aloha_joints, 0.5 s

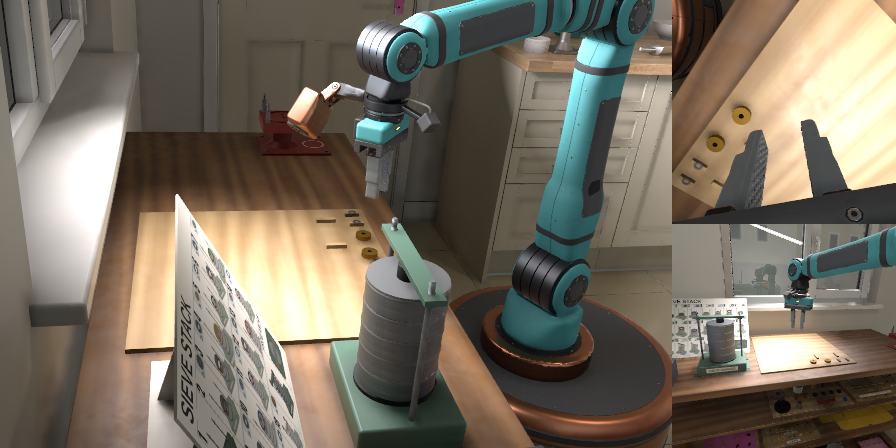R joints -13 -4 103 1 81 62, 597 130 188, 0 1 -100, 75 66 0, 28. Camera 1098 1099 647, -37 -82 -44, -93 37 7
[-0.235, -0.073, 1.804, 0.009, 1.409, 1.082, 0.26]

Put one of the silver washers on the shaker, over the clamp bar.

[-0.033, -0.140, 2.011, 0.006, 1.271, 0.518, 0.26]
